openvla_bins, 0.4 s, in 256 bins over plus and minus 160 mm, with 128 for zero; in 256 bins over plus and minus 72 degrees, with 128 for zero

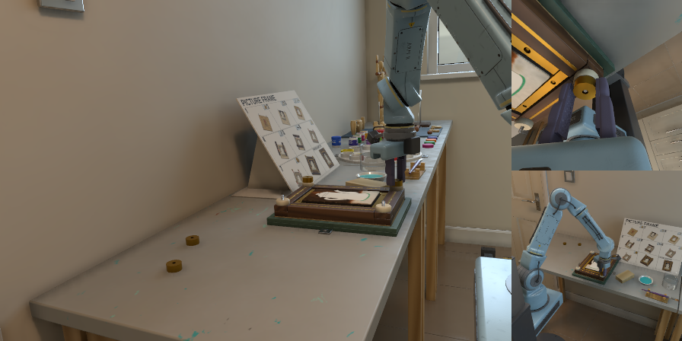R 328 16 974, 7 98 20, 81 -17 56, 26. Base. Camera 304, -7 -98 -20

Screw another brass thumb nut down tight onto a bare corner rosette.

129 128 126 130 152 133 1 128 128 128
